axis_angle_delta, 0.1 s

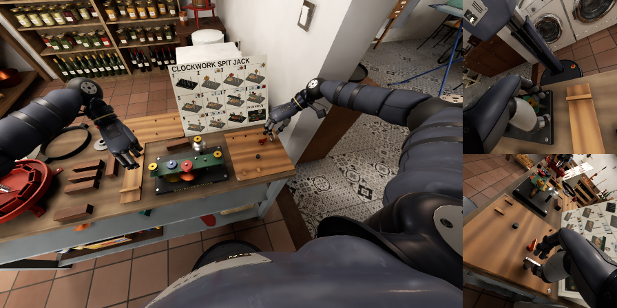R 528 -335 887, 1 7 -100, 13 99 7, 16, tips 15 31 124, 23 62 125, 6 62 125, -10 40 66, -21 39 59. L 495 219 953, 0 -1 -100, 93 37 -1, 34, tips 15 -22 124, 23 -71 126, 6 -71 125, -10 -40 66, -22 -40 59. Base. Camera 119 -20 1403, 55 -16 -82, -28 -96 0

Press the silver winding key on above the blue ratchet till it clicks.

right position: 0.1 0.0 -1.4; rotation: -0.22 -0.13 -0.97 0.1; gripper: 1.5; thumb: 0.0 0.3 0.0; index: 0.0 -0.1 0.0; middle: 0.0 -0.1 0.0; ring: 0.0 0.0 0.0; little: 0.1 0.0 -0.1
left position: 0.0 0.0 0.0; gripper: 3.4; thumb: 0.0 0.0 0.0; index: 0.0 -0.1 0.0; middle: 0.0 0.0 0.0; ring: 0.0 0.0 0.0; little: 0.1 0.0 0.0
base: 0.0 0.0 0.0
